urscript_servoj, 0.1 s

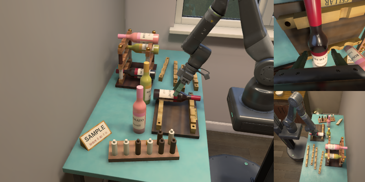R joints 15 38 114 75 22 -84, 439 -39 91, 44 25 -86, -4 97 26, 71. Torso joints 486. Base. Camera 452 985 757, 15 -82 -55, -98 -19 1
servoj([0.2668, 0.6647, 1.9856, 1.3119, 0.3763, -1.4687])
rq_move(91)
set_torso([0.486])
set_base([0.000, 0.000, 0.0000])

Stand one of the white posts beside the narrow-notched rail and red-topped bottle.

servoj([0.2481, 0.5619, 2.0069, 1.1652, 0.4112, -1.2015])
set_base([0.000, 0.000, 0.0001])
